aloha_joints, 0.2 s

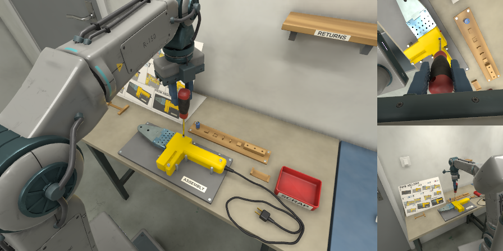R joints -8 8 7 79 -1 93 121, 485 109 216, 0 0 -100, 96 -27 0, 32. Torso joints 253. Camera 192 -193 567, 49 46 -74, 67 -74 -3
[-0.139, 0.143, 0.129, 1.372, -0.014, 1.628, 2.114, 0.29, 0.253]

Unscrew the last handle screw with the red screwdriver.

[-0.054, 0.150, 0.230, 1.374, -0.031, 1.624, 1.682, 0.21, 0.252]
